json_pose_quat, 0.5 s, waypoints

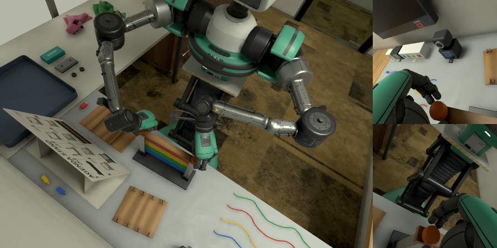R 428 -110 227, 0 0 -100, -98 19 0, 35, tips 15 21 125, 23 71 126, 6 72 125, -10 40 66, -22 39 60. L 424 122 226, 0 0 -100, -75 -66 0, 35, tips 15 -22 124, 23 -72 125, 6 -71 125, -10 -40 66, -21 -39 59. Base. Camera 786 142 990, -52 -13 -84, -48 87 16
{"right": {"position": [0.428, -0.110, 0.227], "rotation": [0.000, 0.636, -0.771, 0.001], "gripper": 0.035, "thumb": [0.015, 0.021, 0.125], "index": [0.023, 0.071, 0.126], "middle": [0.006, 0.072, 0.125], "ring": [-0.010, 0.040, 0.066], "little": [-0.022, 0.039, 0.060]}, "left": {"position": [0.424, 0.122, 0.226], "rotation": [0.000, -0.910, 0.415, 0.000], "gripper": 0.035, "thumb": [0.015, -0.022, 0.124], "index": [0.023, -0.072, 0.125], "middle": [0.006, -0.071, 0.125], "ring": [-0.010, -0.040, 0.066], "little": [-0.021, -0.039, 0.059]}, "base": [0.000, 0.000, 0.000]}

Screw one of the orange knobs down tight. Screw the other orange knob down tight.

{"right": {"position": [0.427, -0.111, 0.227], "gripper": 0.021, "thumb": [0.015, 0.027, 0.125], "index": [0.023, 0.062, 0.126], "middle": [0.006, 0.063, 0.125], "ring": [-0.010, 0.040, 0.065], "little": [-0.021, 0.039, 0.060]}, "left": {"position": [0.424, 0.123, 0.226], "rotation": [-0.001, -0.911, 0.413, -0.002], "gripper": 0.022, "thumb": [0.015, -0.028, 0.124], "index": [0.023, -0.064, 0.125], "middle": [0.006, -0.063, 0.125], "little": [-0.021, -0.040, 0.058]}}
